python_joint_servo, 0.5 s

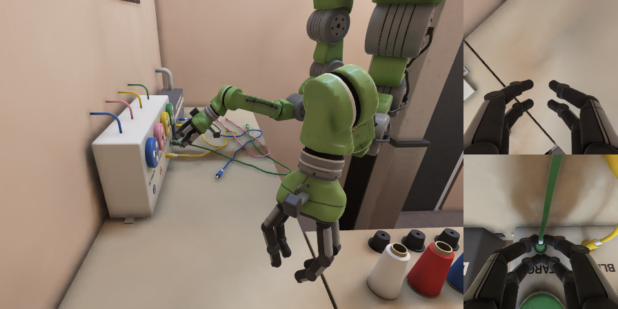R joints -17 -12 39 81 5 -71 -52, 629 -86 63, 76 1 -64, -1 100 0, 3, tips 19 -9 146, 18 10 146, -18 5 147, -18 -5 147. L joints 49 -17 78 61 128 137 -144, 380 544 137, 17 20 -97, 73 -68 -1, 24, tips 18 20 146, 18 -20 147, -18 -20 147, -18 20 146. Torso joints 734. Base. Camera 505 818 474, -8 -88 -47, -100 8 2
right.servo_j([-0.295, -0.215, 0.688, 1.421, 0.094, -1.243, -0.913])
right.gripper.move(0.003)
right.move_thumb(0.019, -0.009, 0.146)
right.move_index(0.018, 0.010, 0.146)
right.move_middle(-0.018, 0.005, 0.147)
right.move_ring(-0.018, -0.005, 0.147)
left.servo_j([0.853, -0.295, 1.355, 1.073, 2.232, 2.392, -2.507])
left.gripper.move(0.024)
left.move_thumb(0.018, 0.020, 0.146)
left.move_index(0.018, -0.020, 0.147)
left.move_middle(-0.018, -0.020, 0.147)
left.move_ring(-0.018, 0.020, 0.146)
torso.move(0.734)
base.move(0.000, 0.000, 0.000)

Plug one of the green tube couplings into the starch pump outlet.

right.servo_j([-0.283, -0.174, 0.678, 1.387, 0.093, -1.222, -0.930])
right.gripper.move(0.000)
right.move_thumb(0.018, 0.012, 0.134)
right.move_index(0.018, -0.021, 0.128)
right.move_middle(-0.018, -0.027, 0.126)
right.move_ring(-0.018, 0.026, 0.126)
left.servo_j([0.850, -0.291, 1.352, 1.070, 2.231, 2.390, -2.504])
left.move_thumb(0.018, 0.020, 0.147)
left.move_ring(-0.018, 0.020, 0.147)
